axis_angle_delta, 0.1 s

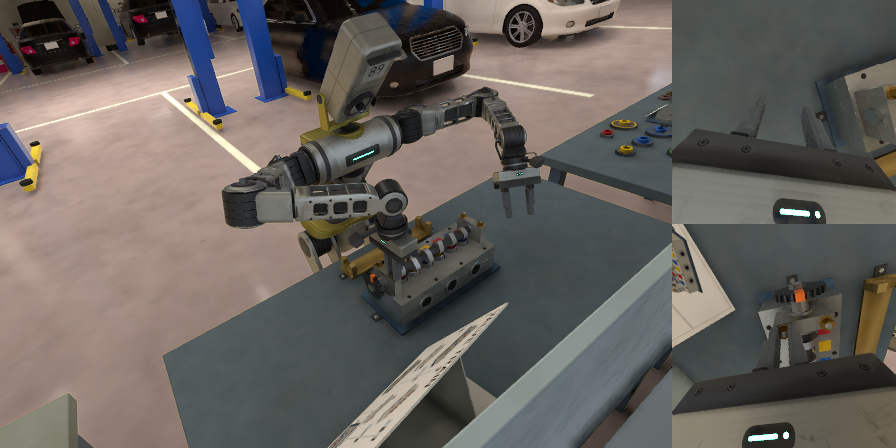R 409 -146 154, 0 0 -100, -100 -2 0, 12. L 428 295 126, 44 -25 -87, -50 -87 0, 50. Base. Camera 912 -536 758, -73 38 -57, 54 83 -14

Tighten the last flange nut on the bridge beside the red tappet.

right rotation: 0.00 0.00 1.00 9.3; gripper: 2.2
left position: 0.0 0.0 0.0
